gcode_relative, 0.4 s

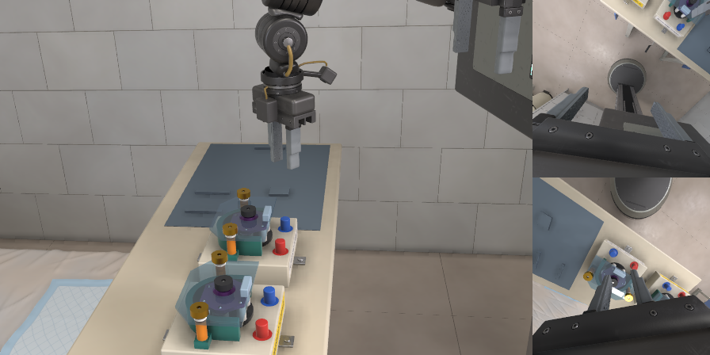R 495 -51 198, 0 0 -100, -47 88 0, 33. L 256 142 403, 0 0 -100, 0 -100 0, 110. Base. Camera 684 932 623, -14 -90 -42, -98 18 -4

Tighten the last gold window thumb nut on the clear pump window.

M2
